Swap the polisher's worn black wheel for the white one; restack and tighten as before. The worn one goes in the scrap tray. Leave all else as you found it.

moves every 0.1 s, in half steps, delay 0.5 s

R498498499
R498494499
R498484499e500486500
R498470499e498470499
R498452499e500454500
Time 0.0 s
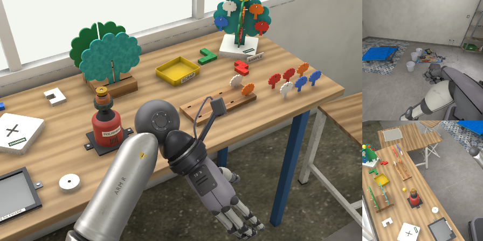C540 R525633357562575525526510404080t513490603i518589604m503590605r489590602e460646319

R497440498e508448502
R498436499e510448504
R498440499e508448502
R498444499e504448500
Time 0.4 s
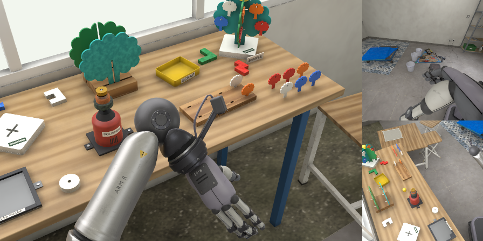C540 R525632357562575525526510404080t513490603i518589604m503590605r489590602e461646319

R497446498e500448500
R498448499e498448499
R497448501e498448499
R497448501e498448499
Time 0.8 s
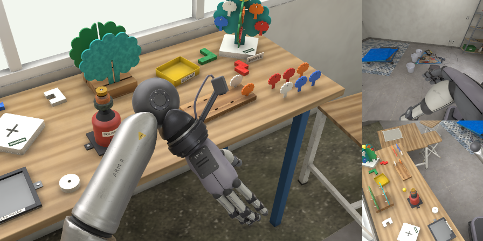C540 R525622356562575525526510404080t513490603i518589604m503590605r489590602e462637319

R497446498e500448500
R498448499e498450499
R498452499e492448498
R498464499e483452497
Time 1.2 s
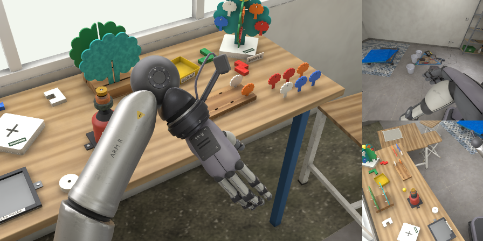C540 R525613356562575525526510404080t513490603i518589604m503590605r489590602e462628319

R497478498e486470496
hold
hold
hold
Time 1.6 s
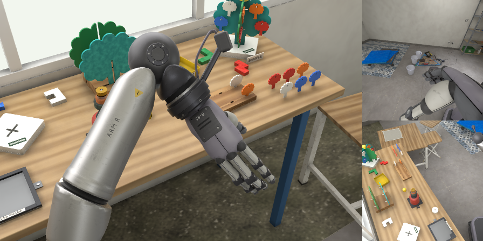C540 R525603357562575525526510404080t513490603i518589604m503590605r489590602e462617319

R498498499
R499502502499498502500
R503508507500496504500
R507518511499494509500
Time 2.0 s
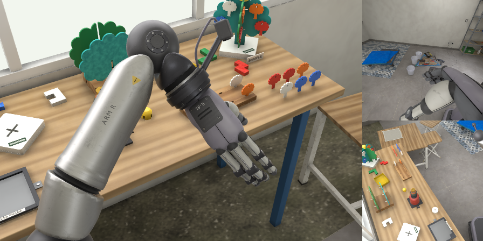C540 R525600356562575525526510404080t513490603i518589604m503590605r489590602e460613319

R510526518500490512500e516492493
R511536523500486516500e521490489
R510542530499482521500e526488485
R506550536501478524500e527488486
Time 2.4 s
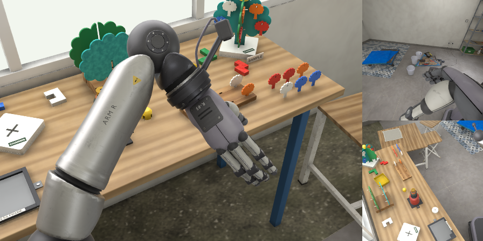C540 R525601357561575525527510404080t513490603i518589604m503590605r489590602e460613319

R499554544501474529500e531488484
R490558548503468530500e535488481
R476558551503464533500e537488478
R462554554505460534500e539488475
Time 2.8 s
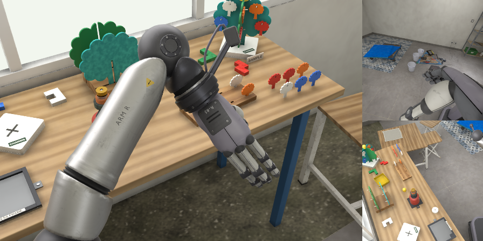C540 R527606360554580528532512406080t513490603i518589604m503590605r489590602e463612318

R447548556507456535500e542486474
R432548557507450535500e545488473
R420554559500440535500e548494480
R413572557487426532500e553504495
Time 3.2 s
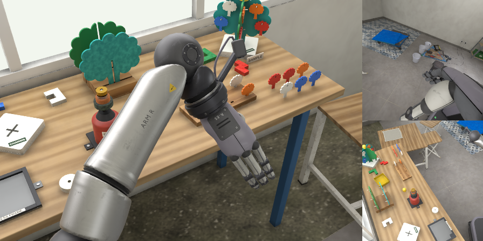C540 R526616368534587536544519412080t513490603i518589604m503590605r489590602e468610316

R409588557478412529500e558512509
R406596550475404525500e562520517
R402592541478402521500e563524520
R401586531484402514500e564528518
